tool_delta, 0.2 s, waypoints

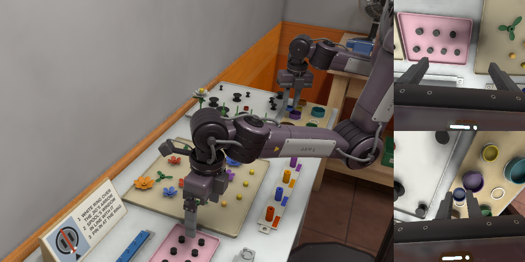R 352 588 1205, 0 100 0, 99 0 11, 24. L 39 571 621, 0 100 0, 43 0 90, 110. Base. Camera 662, 2 51 86, 100 -5 0

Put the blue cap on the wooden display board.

R488544503500500493497 L500500500500500500500
